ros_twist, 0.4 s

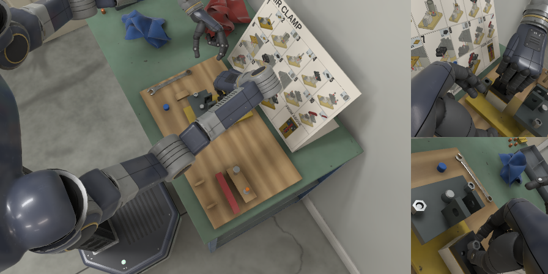R 554 13 106, 6 3 -100, -39 92 0, 1, tips 15 36 125, 16 61 126, 6 43 74, -10 40 66, -21 39 59. L 566 149 159, -46 -62 -64, -80 60 0, 53, tips 15 -13 125, 24 -81 126, 7 -81 126, -10 -40 66, -21 -39 59. Base. Camera 267 -411 1049, 16 33 -93, 88 -48 -2

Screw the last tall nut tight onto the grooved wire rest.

right_twist: {linear: {x: -0.002, y: 0.001, z: -0.003}, angular: {x: -0.01, y: 0.00, z: -1.94}}
right_gripper: {position: 0.000}
right_thumb: {thumb_x: 0.006, thumb_y: 0.030, thumb_z: -0.015}
right_index: {index_x: 0.005, index_y: -0.029, index_z: -0.013}
right_middle: {middle_x: 0.000, middle_y: 0.000, middle_z: -0.011}
right_ring: {ring_x: 0.000, ring_y: 0.001, ring_z: -0.010}
right_little: {little_x: 0.002, little_y: 0.000, little_z: -0.008}
left_twist: {linear: {x: 0.001, y: 0.000, z: 0.000}, angular: {x: 0.00, y: 0.00, z: 0.00}}
left_gripper: {position: 0.053}
left_thumb: {thumb_x: 0.000, thumb_y: 0.000, thumb_z: 0.000}
left_index: {index_x: 0.000, index_y: 0.000, index_z: 0.000}
left_middle: {middle_x: 0.000, middle_y: 0.000, middle_z: 0.000}
left_ring: {ring_x: 0.000, ring_y: 0.000, ring_z: 0.000}
left_little: {little_x: 0.000, little_y: 0.000, little_z: 0.000}
cmd_vel: {linear: {x: 0.000, y: 0.000}, angular: {z: 0.000}}
